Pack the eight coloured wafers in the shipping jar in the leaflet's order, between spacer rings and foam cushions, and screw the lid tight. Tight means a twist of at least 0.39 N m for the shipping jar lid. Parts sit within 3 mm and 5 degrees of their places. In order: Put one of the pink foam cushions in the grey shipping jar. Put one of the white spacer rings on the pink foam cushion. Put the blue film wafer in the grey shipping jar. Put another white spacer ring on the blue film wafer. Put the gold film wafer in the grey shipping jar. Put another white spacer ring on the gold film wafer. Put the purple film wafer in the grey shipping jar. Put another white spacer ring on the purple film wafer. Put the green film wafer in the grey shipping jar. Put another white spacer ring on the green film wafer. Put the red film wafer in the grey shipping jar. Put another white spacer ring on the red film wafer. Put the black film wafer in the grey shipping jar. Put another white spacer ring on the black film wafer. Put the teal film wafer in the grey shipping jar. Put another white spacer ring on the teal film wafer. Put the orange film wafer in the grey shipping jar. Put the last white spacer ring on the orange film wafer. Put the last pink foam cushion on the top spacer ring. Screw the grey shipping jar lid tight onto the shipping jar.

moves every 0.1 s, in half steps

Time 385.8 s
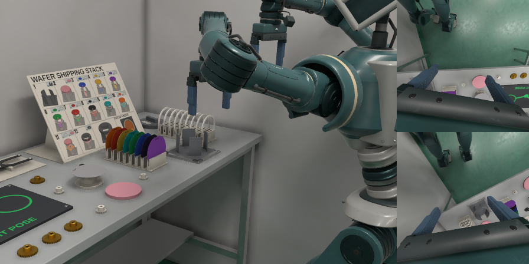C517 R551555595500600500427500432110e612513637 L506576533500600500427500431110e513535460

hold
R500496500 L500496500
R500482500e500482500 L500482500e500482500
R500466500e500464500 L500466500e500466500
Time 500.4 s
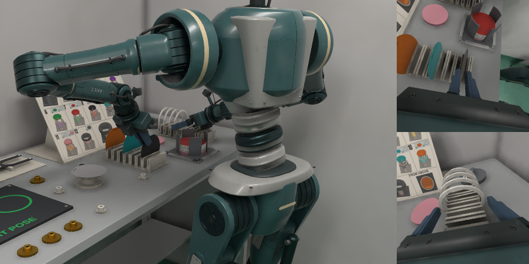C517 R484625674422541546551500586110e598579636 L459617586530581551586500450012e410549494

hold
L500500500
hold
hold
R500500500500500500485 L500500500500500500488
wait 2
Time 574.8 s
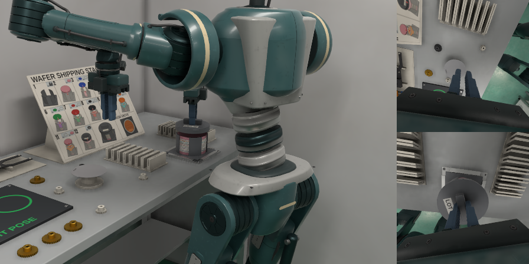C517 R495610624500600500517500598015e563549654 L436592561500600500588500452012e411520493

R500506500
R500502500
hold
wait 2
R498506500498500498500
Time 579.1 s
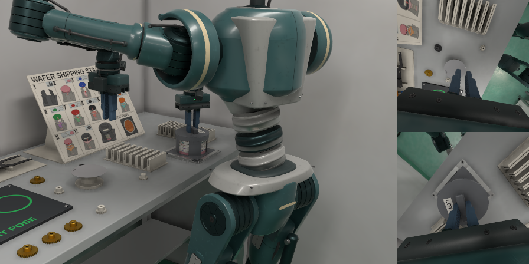C517 R495617624500600499411500455015e566576643 L436592561500600500588500452012e411520493

R500506498502536498500
R500506498502530498500
R500506498502528498500
R498506498502530498500
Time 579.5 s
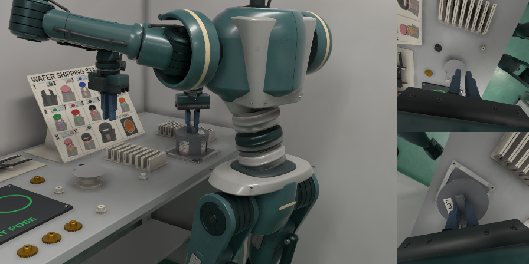C517 R495617624500600499402500478015e566578642 L436592561500600500588500452012e411520493

R498506498502530498500
R498506498502532498500
R500506498502530498500
R500506498502522498500
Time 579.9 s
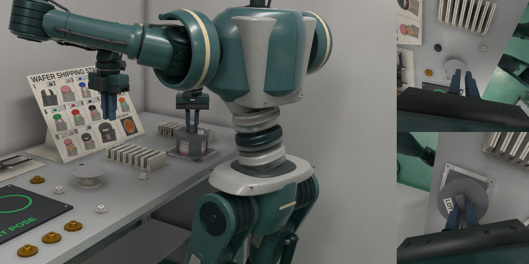C517 R495617624501600499400501498015e566580641 L436592561500600500588500452012e411520493

R498506498500516498500
R498506498500514498500
R500500500500498500500
hold
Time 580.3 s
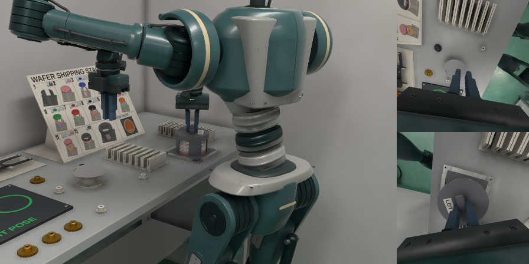C517 R495617624500600499400501505015e566580641 L436592561500600500588500452012e411520493

hold
hold
hold
R500500498500500498540
R500500498500500498540
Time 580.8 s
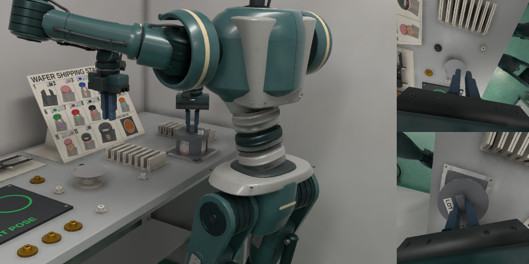C517 R495617624501600500400501504017e566580641 L436592561500600500588500452012e411520493

R498500500500500500540
R500500502500500500540
R500500502500500500535
R500500500
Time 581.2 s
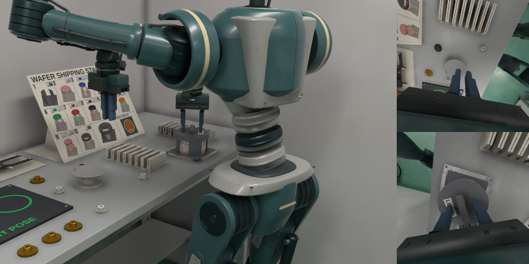C517 R495617624501600500400501504053e566580641 L436592561500600500588500452012e411520493

hold
hold
R500498500
R500482500e497482512
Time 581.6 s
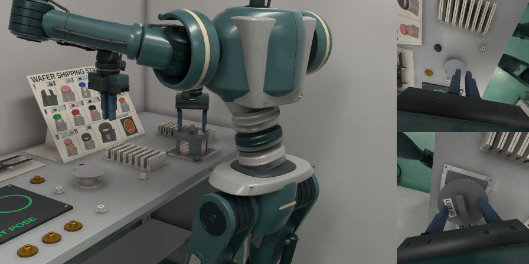C517 R495617624501600500400501504070e565580641 L436592561500600500588500452012e411520493

R500458500e491462525
R500428502e486436537
R500406502e482414543
R500400500e484400543
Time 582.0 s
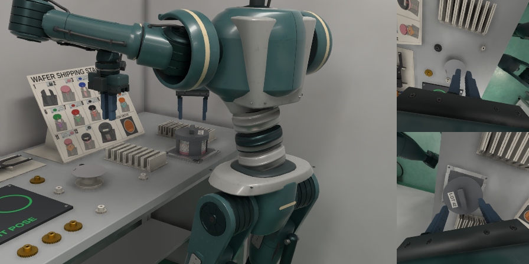C517 R495603624500600500400500504070e563568648 L436592561500600500588500452012e411520493

R500412500e486404533
R500444500e495434520
R500474502e501466510
Re500484504
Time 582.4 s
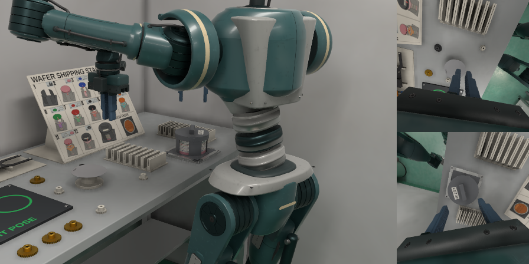C517 R495590624500600500400500504070e562553653 L436592561500600500588500452012e411520493

R500500500
hold
hold
R500500500 L500500500500500500540
L500500500500500500540
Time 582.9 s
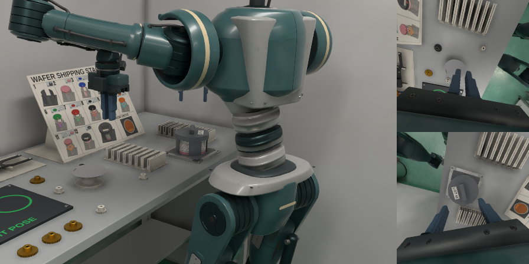C517 R495590624501600499400501504070e562552653 L436592561500600500588500452013e411520493

L500500500500500500540
L500500500500500500540
L500500500500500500538
hold
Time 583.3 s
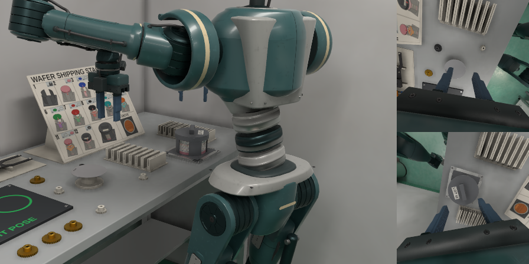C517 R495590624501600499400501504070e562552653 L436592561500600500588500452050e411520493

hold
hold
hold
hold
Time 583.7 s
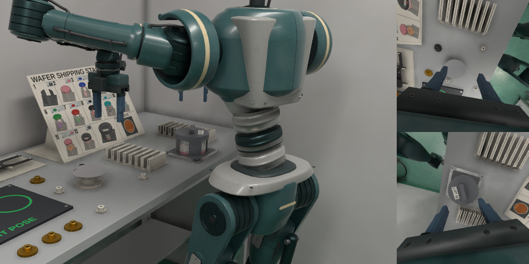C517 R495590624501600499400501504070e562552653 L436592561500600500588500452070e411520493

hold
hold
hold
hold
